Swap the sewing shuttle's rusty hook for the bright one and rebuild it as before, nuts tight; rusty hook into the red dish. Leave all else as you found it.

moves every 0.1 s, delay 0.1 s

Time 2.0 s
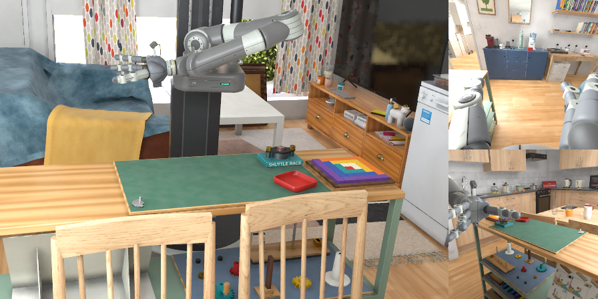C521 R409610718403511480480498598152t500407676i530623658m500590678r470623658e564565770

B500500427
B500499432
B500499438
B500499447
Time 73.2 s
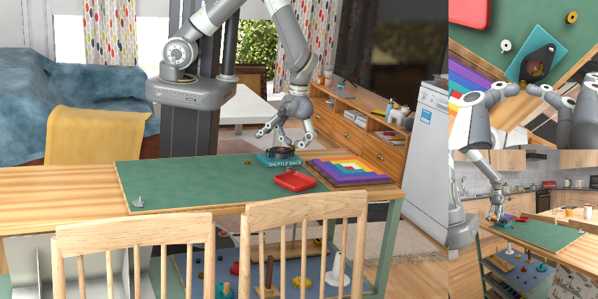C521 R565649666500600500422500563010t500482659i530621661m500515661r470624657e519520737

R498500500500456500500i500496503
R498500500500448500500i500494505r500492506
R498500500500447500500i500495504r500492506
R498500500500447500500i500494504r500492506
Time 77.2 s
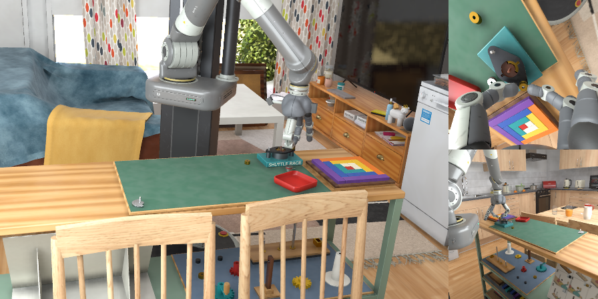C521 R565649665500600500549500587016t500479658i530606670m500518661r470606671e489517702

R498500501500553500500t500501500i500514490m500500499r500514489e529511503
R499500500500553500500i500506495r500506495
R499500500500552499500i500505496r500506495
R499500500500552499500i500505495
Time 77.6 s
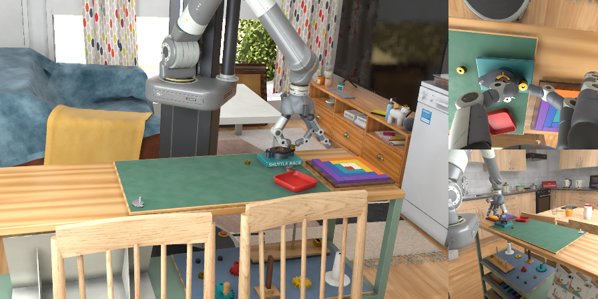C521 R566649665500600500594500534015t500480658i530619662m500518660r470616664e494515707

R498500500500553500500
R498500501500553500500r500505496
R499500501500552500500i500503497r500505496
R498500501500553500500i500503497r500505496
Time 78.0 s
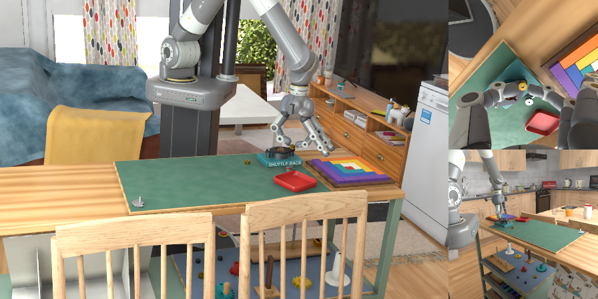C521 R566649665500600500584500446015t500480658i530620661m500518660r470621660e498515712

R498501500500553500500i500503497e530514505
R498501500500552499500
R498500501500552499500i500503497
R498500501500553500500i500506494
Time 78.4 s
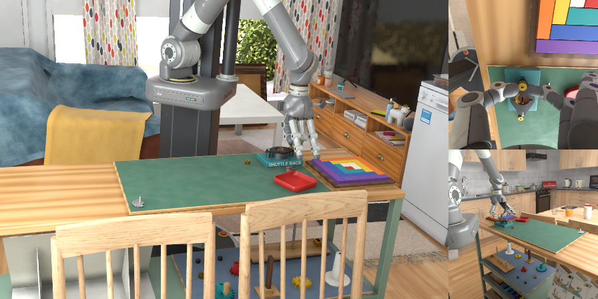C521 R565649665500600500518500402015t500480658i530618663m500518660r470624657e503514718

R498500501500553500500i500507494
R499501501500552500500
R498500501500553500500i500503497
R498500501500553500500i500503497
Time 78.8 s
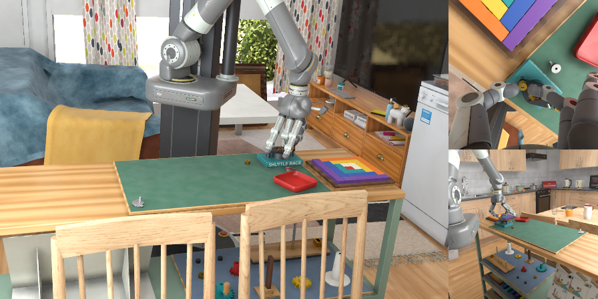C521 R565649665500600500449500414015t500480658i530622660m500518660r470625657e507515723

R498500501500553500500
R499500501500553500500i500505496e533521510
R499501501500552500500
R499501501499552500500
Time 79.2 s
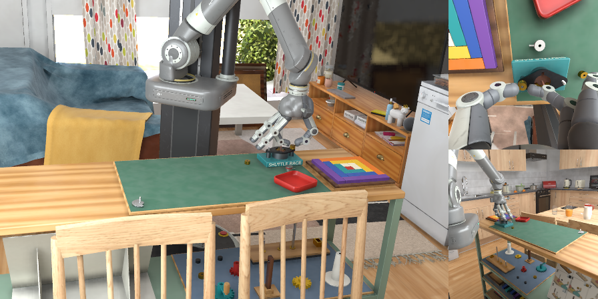C521 R565649665500600501402500479015t500480658i530621660m500518660r470625657e512516729

R498500500499553500500i500501499
R498500501500549500500t500504500m500496500
R499500501500531500500t500505500m500495500
R499500500500511500500t500501500
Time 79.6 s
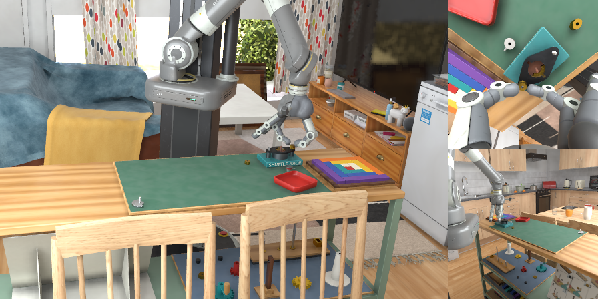C521 R565649666501600500420500560012t500481658i530625657m500517660r470625657e518519736

Rt500499500m500495500
R497500500500496500500t500501499i500499501m500498499r500499501
R498500500499477500500t500503498i500495504m500497498r500495505
R499500499499457500500i500493506r500493506
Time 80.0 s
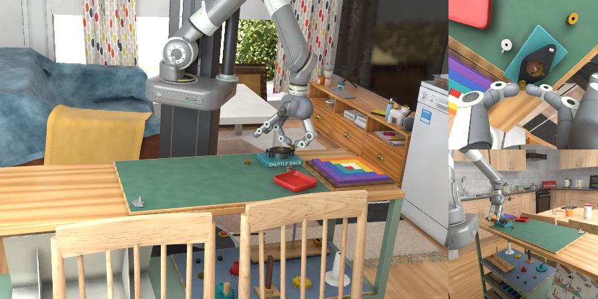C521 R565649666500600500418500558010t500481658i530624657m500514660r470624657e519520737

R498500499500448500500t500504498i500493506m500496498r500492506
R498500500500447500500i500492506r500495504
R498500500500447500500i500493505r500498501
R498500500500447500500t500503499r500501499
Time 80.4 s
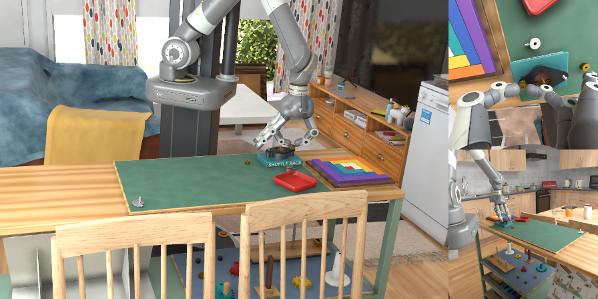C521 R565649665500600500400500493010t500481658i530617664m500515660r470613667e513517731

R498500500500447500500i500494504
R499500500500447500500
R499500500500447500500i500495503r500504497
R499500500500447500500
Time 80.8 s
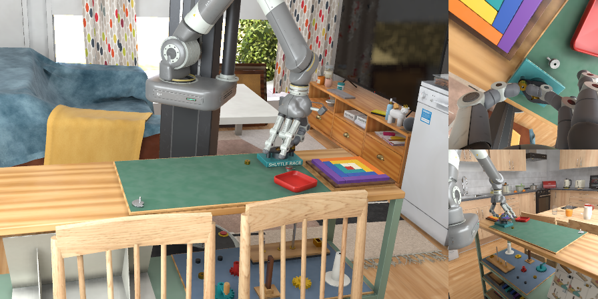C521 R565649665500600500438500422010t500481658i530610668m500515660r470610669e508515724

R499500500500447500500i500497502
R499500500500447499500
R499500500501447499500e509514481
R499500501500447500500
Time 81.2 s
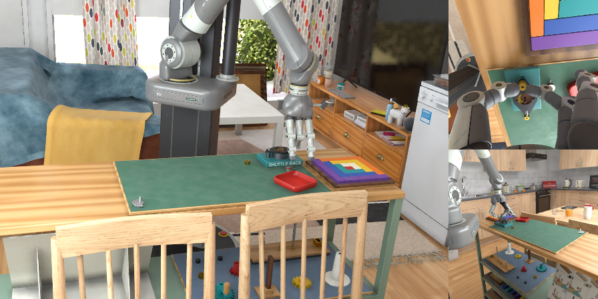C521 R565649665500600499515499401010t500481658i530606671m500515660r470610669e503514718

R499500501500447500500
R498500501500447500500
R498500501500447500500
R498500501500447500500
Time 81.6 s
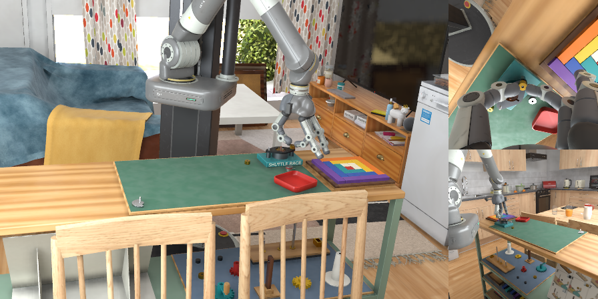C521 R566649665500600500583500444010t500482658i530606671m500515660r470610669e499514714

R498500501500447500500
R498500501500447500500
R498500501500447500500
R498500501500447500500
